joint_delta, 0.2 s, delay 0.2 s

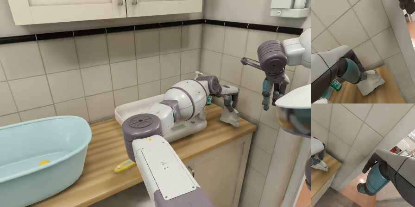R joints 22 122 20 128 90 -100 130, 545 -451 215, 0 0 -100, 8 -100 0, 24, tips 21 27 153, 22 89 155, 9 54 93. L joints 121 -6 -86 65 101 -37 -18, 745 -462 105, 3 -35 -94, -15 93 -35, 0, tips 21 -50 154, 24 -69 155, 9 -56 79. Torso joints 323. Camera 82 358 625, 78 -44 -44, -50 -86 -3

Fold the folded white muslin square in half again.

R499500500500499500500499t500500500i500500500m500500500 L439594476633390705591500t503475490i505526489m500500500
